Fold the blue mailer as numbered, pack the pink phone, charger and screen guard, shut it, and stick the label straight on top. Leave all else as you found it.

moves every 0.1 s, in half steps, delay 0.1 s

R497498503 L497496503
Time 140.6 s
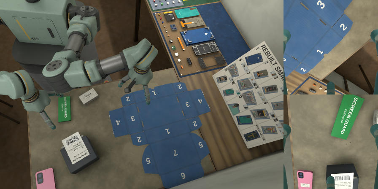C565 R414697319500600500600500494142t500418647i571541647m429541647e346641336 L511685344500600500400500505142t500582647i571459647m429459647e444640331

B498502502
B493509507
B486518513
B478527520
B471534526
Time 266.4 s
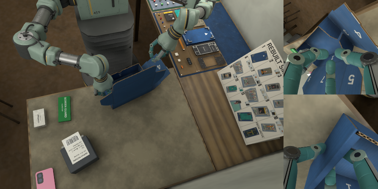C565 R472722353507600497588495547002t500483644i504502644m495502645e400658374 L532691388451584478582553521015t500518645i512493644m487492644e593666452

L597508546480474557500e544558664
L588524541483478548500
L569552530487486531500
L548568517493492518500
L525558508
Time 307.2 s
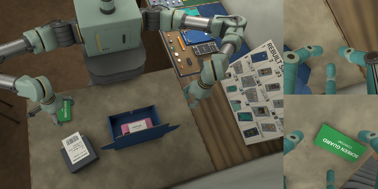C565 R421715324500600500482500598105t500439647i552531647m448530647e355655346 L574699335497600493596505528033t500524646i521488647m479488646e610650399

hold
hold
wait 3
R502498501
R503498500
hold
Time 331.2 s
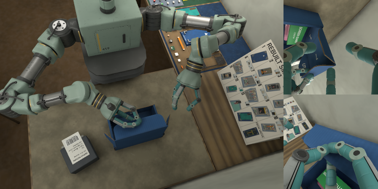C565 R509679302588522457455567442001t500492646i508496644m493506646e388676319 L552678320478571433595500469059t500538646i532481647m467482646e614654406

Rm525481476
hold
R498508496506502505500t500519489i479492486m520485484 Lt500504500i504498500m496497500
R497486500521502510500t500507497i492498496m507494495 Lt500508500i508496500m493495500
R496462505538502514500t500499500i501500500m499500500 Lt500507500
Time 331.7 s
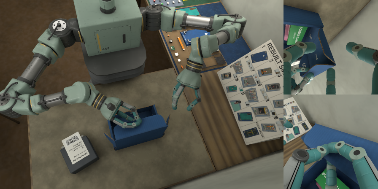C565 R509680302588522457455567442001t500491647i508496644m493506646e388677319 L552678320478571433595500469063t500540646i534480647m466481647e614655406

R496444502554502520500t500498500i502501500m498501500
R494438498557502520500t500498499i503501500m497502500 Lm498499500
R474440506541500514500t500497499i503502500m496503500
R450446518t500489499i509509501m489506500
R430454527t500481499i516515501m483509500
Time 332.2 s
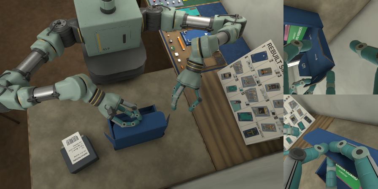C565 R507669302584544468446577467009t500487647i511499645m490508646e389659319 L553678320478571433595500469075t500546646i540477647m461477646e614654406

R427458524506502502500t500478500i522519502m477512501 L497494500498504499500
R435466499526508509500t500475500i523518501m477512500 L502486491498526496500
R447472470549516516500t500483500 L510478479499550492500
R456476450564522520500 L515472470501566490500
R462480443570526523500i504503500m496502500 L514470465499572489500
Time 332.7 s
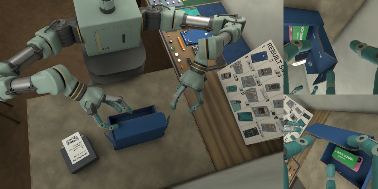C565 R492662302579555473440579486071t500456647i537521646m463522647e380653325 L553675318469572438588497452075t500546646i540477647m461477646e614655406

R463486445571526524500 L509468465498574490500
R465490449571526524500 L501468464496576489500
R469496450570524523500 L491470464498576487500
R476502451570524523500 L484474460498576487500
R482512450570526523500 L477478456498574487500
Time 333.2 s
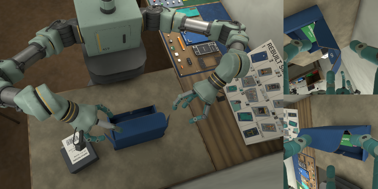C565 R484661290564577496429560538076t500454646i539523647m460523647e389644323 L554669310445575463548491413075t500546646i540477647m461477646e610653395

R486516451569526524500 L472480455498574487500
R488518456564524523500 L471482457496570489500
R490518460563522522500 L471482460498566490500
R492514472547518516500 L477486472498550493500
R496506486 L483488486
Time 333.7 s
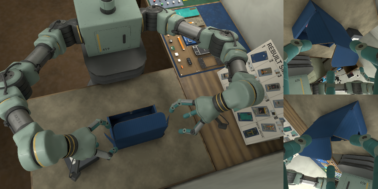C565 R481665281551581528433518571076t500454646i539523647m460523647e408640319 L548666301440579494495489401075t500546646i540477647m461477646e592643373

hold
hold
R500496506500500500500 L500498506
hold
R499500502
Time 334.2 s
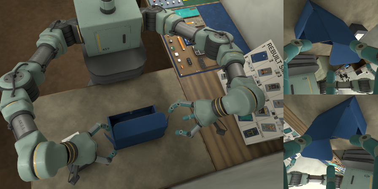C565 R481665280551580532434512575076t500454646i539523647m460523647e415639318 L547665300440580498488488401075t500546646i540477647m461477646e585640368

hold
hold
hold
R499498507 L498498506
R499498507
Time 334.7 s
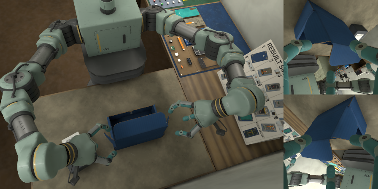C565 R481665279551580532434512575076t500454646i539523647m460523647e415639318 L547665300440580498488488401075t500546646i540477647m461477646e585641368

hold
hold
R503502505 L496500502
R522512508500502500500 L481510492500502500500
R541524511 L463522482
R538534517502502501500 L458534488503504500500
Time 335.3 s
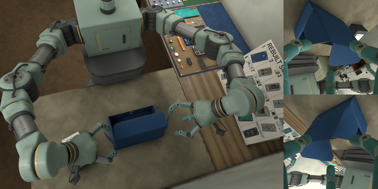C565 R482666280551580532435512575076t500454646i539523647m460523647e415640318 L546666299440580498488488401075t500546646i540477647m461477646e584641368

R523540525506502502500 L466542503504502501500
R504550532512502502500 L479550522510500503500
R496558536517502504500 L486558532516500506500
R494566529526500506500 L489564528525500508500
R500566521529500509500 L487566518529500509500
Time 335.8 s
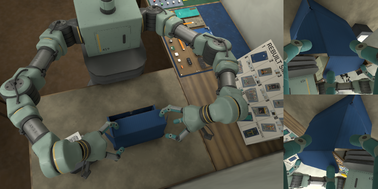C565 R487676285550579536436506576076t500454646i539523647m460523647e413646316 L539676300439579504486494401076t500546646i540477647m460477646e585647366

R518552518525500508500 L474552506526500506500
R537532521516500506500m502499500 L456534499517500504500
R548516527 L444516497509500502500
R548508527503500503500m503497500 L447508497504500501500
R534502521 L462502499m502503500
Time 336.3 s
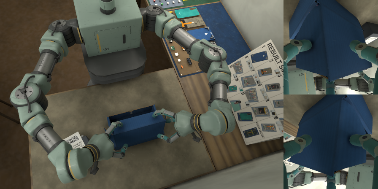C565 R491686289546574549436490576078t500454646i540523647m459525646e418653314 L533686302435574517486510401078t500546646i541477647m459475646e582654361

R518500513500500500500m503496500 L479500500
Li498501499m502504500
Ri497499500m503495500 Li497501500
R503500503 Li496502500m502504501
Ri496498500m502495500
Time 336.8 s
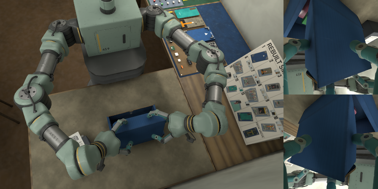C565 R495686292545574550435489575078t500454646i542524646m460525646e420653313 L529686302435574518486511402078t500546646i542476646m460475646e580655360

Lm502504500
Ri495498500m502495500 Li495502500m502504500
hold
hold
Ri495498500 Li495502500
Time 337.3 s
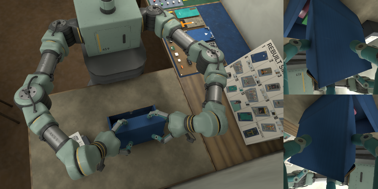C565 R495686292545574550435489575077t500454646i541524646m461523646e420653313 L529686302435574518486511402076t500546646i541477646m460477647e580655360

hold
Ri494498500m501496500
Ri494498501 Li495501500
hold
Lm501502500
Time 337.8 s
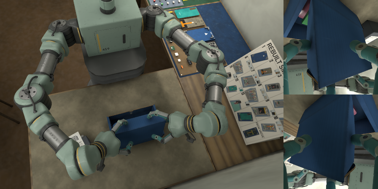C565 R495686291545574549435489575076t500454646i540523646m461523646e420653313 L529686301435574518486511402076t500546646i541477646m460478647e580655360

Ri495498500 Li495501500
hold
R503500505m501496501
R499508520497500497500 L492506519496500499500
R493518539494500498500 L486516538494500498500
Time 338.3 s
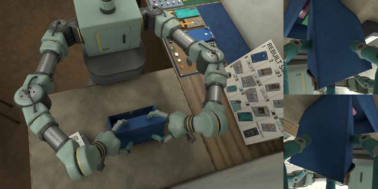C565 R495687292545574549435489575075t500454646i539523647m460522647e420653313 L529687302435574517486511402076t500546646i540477646m460478647e580655360

R487524555485500495500m501497500e430516506 L482524555485500495500i495501501
R486526562474502494500 L481526560474498494500e567524554
R483526559465502489500i498499499 L482524558465498491500m501500500e566518559
R483524557461500487500m503500499 L484524555459500489500i498501500
R481526550459500486500i499500499 L487526552458500488500
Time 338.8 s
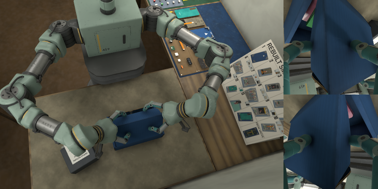C565 R492693302549579537435505576074t500453646i537522647m459520647e405656315 L525692312439579504487495401075t500547646i537477647m460478647e593659369

R482530543458500488500i500500499m503501499 L491530548458500488500i499501499
R480532536459500486500m503501500 L498532543458500491500i500501499m501499499
R477534530460500482500t500503500i500501500m503501500 L503532537460500495500t500497500
R475532523470502474500 L507532532462498504500t500496500i500501499
R476528516478504468500t500502500i499500501m503501500 L509530526464498514500
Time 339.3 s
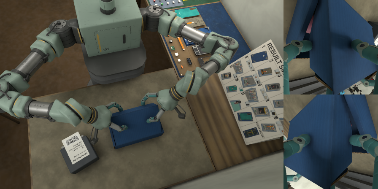C565 R489700310559580511438536570077t500452647i539523646m459522647e388661320 L525700320445580478486465408077t500548647i539477647m460477646e604663382

R484520510488502474500t500504500i494497500m506497500 L507520519476498516500t500496500m502500500
Rt500506499i491495499m508495499 Lt500496500i499500500
Rt500505499i495498499m507495499 Lt500495500i501498501m502500501
R500502500501500498500i498501500m505496499 Li501496501m500500501
R499500502t500503500i501502501m503497500 L499502502500500500500
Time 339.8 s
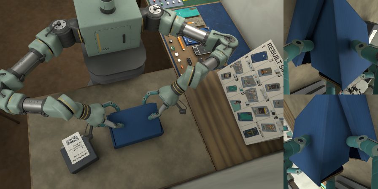C565 R486703311569572504445549567071t500454646i535520646m461522647e377668324 L526702323439572466490451413073t500546647i537480646m461477646e610671392

Rt500502500i502502501m502497500 Li503495501
Rt500501500i503502501m502498500
Rm502498499 Li504494501
Rt500501500m501499499 Lt500497499
R502502504495498506500 L495504503500506494500i505493501m500501499
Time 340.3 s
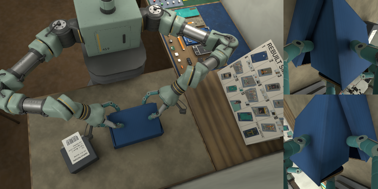C565 R486703311570572504445550567072t500453646i535519646m460522647e377669325 L526702323439572466490450414074t500546647i537480646m460476647e610671392

R502506507487496512500m501499500 L492508506495510485500i506493502
R506508508483502520500 L488512505498504477500
R509510505488512524500 L486512501504492474500i507493502
R511508499494520526500 L485514495509482474500i508492502
R512508495497522529500 L488514492514478475500t500499500i509491501
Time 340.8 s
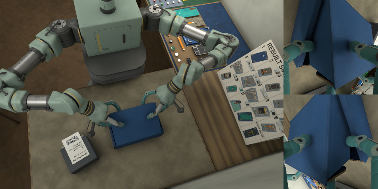C565 R487704312560580495442548565072t500453646i535518646m460524646e382663322 L525703323452580464484452414072t500544646i537480646m460477646e607665387

R512510495500516531500 L489516491516482475500i509490501
R513510498500510534500t500501500 L491516492518490473500t500500501
R509510502498498533500 L490516497516502472500i510489501m500500501
R506510505495486530500m501497500 L490516502512514474500t500501501i510489501
R503510508492480528500 L491516508509520474500i511489501m500501501
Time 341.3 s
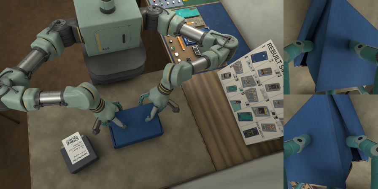C565 R489706311543590490436538567073t500452646i534519646m460525647e392655319 L523705321469590469481462409074t500545647i537479646m460476646e601657379

R502510513491476526500 L491516511506524474500i512489501m501502500
R501506511492482522500 L495514509504518480500i512489501
R501504508 L499510507505510488500i513488501
Lm502502500
Li514488501
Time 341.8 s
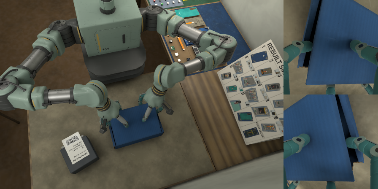C565 R489707312532594489425532557073t500451646i532519646m459525647e400649318 L522706322480594474464468412075t500547647i537478646m459476647e595651373

Lt500499499i515488500
Lt500498499m502502499
R500498506504498514500 L503498508i515488500
R502496507508498525500 L504488511i516488500
R502492507510500535500 L504476514
R503492508510500540500t500504500m504497500 L507468514
R501494511510500540500t500506500i498498499m506497499 L524454518t500501501i495505500m499499501
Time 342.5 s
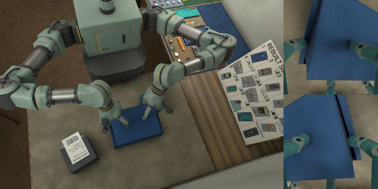C565 R488706313523597491422523558077t500450646i537522647m459524647e405645318 L522705324480595476464470412083t500545646i549469647m461478646e595650374

R500496513510500538500t500509500i493496499m508495499 L549446526i489509500
R497498516510500535500t500508500 L571454531i488510500
R496500517510500535500i496497499m505496499 L581466532
R497504516511500536500t500507500i498498500m503498500 L577484529
R497510513510500535500t500506500 L570492526
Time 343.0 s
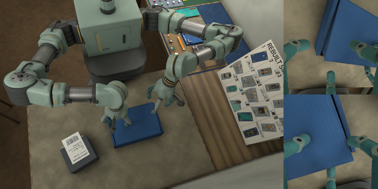C565 R488706315497600497419499559069t500452647i534520646m464521646e420638318 L533696329480595476464470412077t500546647i541476647m460477647e601646384

R497518510509500529500t500501500i506503501m496502501 L555498518
R495520509506500521500t500499500i506504500m494503500 L539498513
R495516506 L522498508
R495510506i503502500
R493494505503500505500t500498501
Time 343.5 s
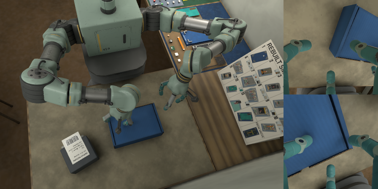C565 R488708316480598502421483559073t500455646i538522646m461522646e430636319 L546695332479595476464470412076t500546647i540477647m460477647e608648394

R493472505t500498501
R486454501t500498501
R477438496t500500501
R458440491t500501500
R441444486
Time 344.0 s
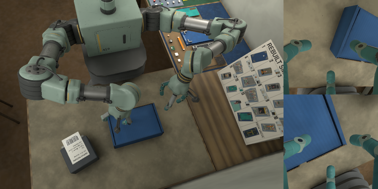C565 R486702316478598503421481559077t500453647i540523647m460523646e429632321 L546695332480595476464470412076t500546647i540477647m460477647e608648395

R448462487
hold
R490492499
hold
hold
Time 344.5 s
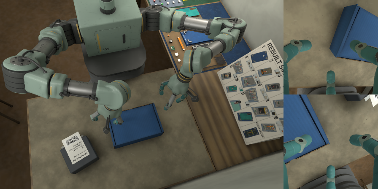C565 R477695314478597503421480559076t500454647i540523647m460523646e422627324 L546695332480595476464470412076t500546647i540477647m460477647e608648395

R499498502
hold
L497496500
L496496499
hold
L497496500
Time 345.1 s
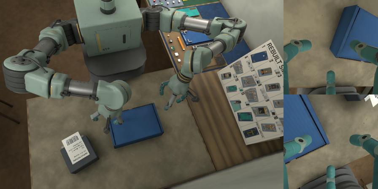C565 R478694314478597503422480559076t500454647i540523647m460523646e422627324 L546695332480595476464470412076t500546647i540477647m460477647e608648395

hold
hold
R469502500490502484500t500507500i494497500m506497500 L495498490495514503500t500493500i494503500m506503500e500502500
R442506497480502465500t500512500i490494500m510494500 L490500478489526507500t500488500i490506500m511506500
R416508497472504450500t500512500i490494500m510494500 L486500470485536508500t500488500i489506500
R408510497469504444500t500513500i489494500m510494500 L482500469485538508500t500487500i489506500m511506500
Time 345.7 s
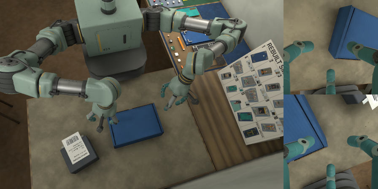C565 R472695313490599496420494560062t500462647i534519647m466520646e413629324 L545695330475593475457466417062t500538647i534480647m466480647e608649395

R408510497469506444500t500513500i489494500m510494500 L485500469485540508500t500487499i489506499m512507499
R412512498469506444500t500506500i490494500m510494500e311584565 L488502468485540508500t500487500i489507500m512507500
R413512497469506444500t500506500i495497500m504498500e319596585 L488502468485538508500t500487500i489507500m511507500
R413512497469504444500i497498500m504498500 L488502468485538508500t500495500i490506500m510506500
R413514497469504444500t500505499i497498499m502499499 L488502468485538508500t500494500i495503500m506503500
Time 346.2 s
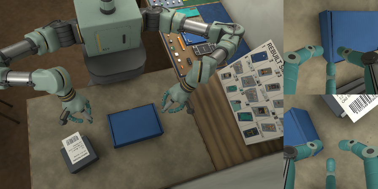C565 R454698311531591472431542559034t500475647i521512647m477513646e370645335 L542696322461589474437454437025t500519647i519489647m482489647e608654392

R410514497469506444500t500507497i492495496m507496497 L488502468485538508500t500498499i498501499m502501499
R412514498469506444500t500500499i499500500m502499500 L488502468485538508500t500494498i495503497m505503497
R413514497469506444500t500498501 L488502468484540510500t500498500i498501500m501501500
R418514498470506446500 L490500468484540510500t500497499i496502498m505503498
R425512496472506450500 L492502469485536508500t500495498i493504497m508504497
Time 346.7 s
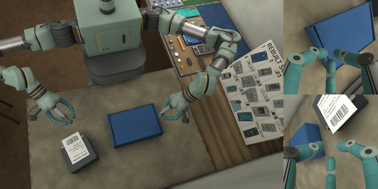C565 R436701310563561451459579546028t500478646i519511646m481511646e339671369 L538696315448583478425444464013t500514646i513493646m488493646e606658387

R447506497479504466500 L494500479490524505500t500501501i500500501m499499501
L498500490495512503500t500502501
L500498500
hold
hold
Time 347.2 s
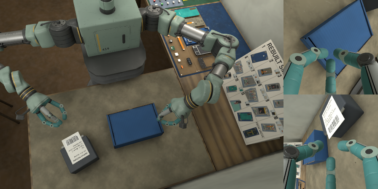C565 R427702309571542444477590537029t500477647i519512647m480512646e334679390 L537697311443580481423440478013t500514646i512493646m488493647e604661383

hold
hold
R502496501 L503498503
R503496500
hold
L502498504
